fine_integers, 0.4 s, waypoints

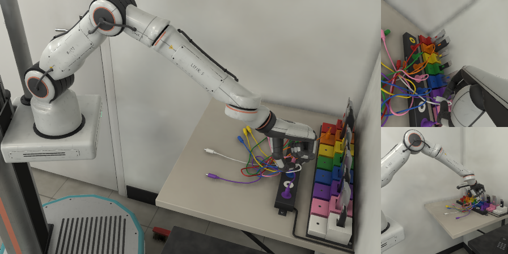R 802 -281 106, 25 -31 -91, 94 32 15, 0, tips 24 52 155, 26 79 157, 9 64 89, -14 61 79, -31 59 72. Base. Camera 391 -1119 919, 8 79 -61, 100 -9 2
80248,-28055,10562,16215,22035,-1482,0,2365,5195,15458,2591,7898,15697,915,6374,8870,-1404,6135,7934,-3129,5943,7218,0,0,0

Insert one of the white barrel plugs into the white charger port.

80670,-28662,10618,17072,19210,-4236,0,2603,6778,14672,2885,6434,14886,916,6378,8864,-1421,6170,7900,-3075,5941,7222,3,-2,0
